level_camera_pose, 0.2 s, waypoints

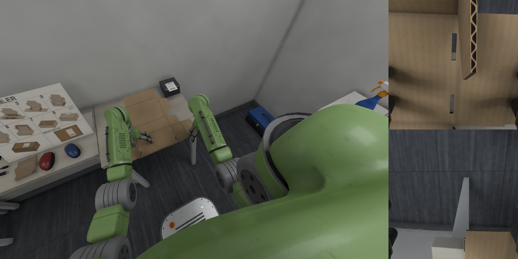R 48 667 426, 11 99 6, -88 12 -45, 126, tips 19 -74 147, 18 74 146, -18 74 146, -18 -74 147. L -322 688 361, 0 100 1, -89 0 -45, 126, tips 19 75 146, 18 -74 146, -18 -74 147, -18 75 146. Base. Camera 1482, 0 83 56, 100 0 0
R512667357511599506412512455126t500500500i500500500m500500500r500500500 L420672340500600501411500455126t500500500i500500500m500500500r500500500 B500500500

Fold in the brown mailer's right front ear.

R512667357511599505412512455126t500500501i500500501m500500501 L420675340500600500411501455126t500496502m500501500r500497502
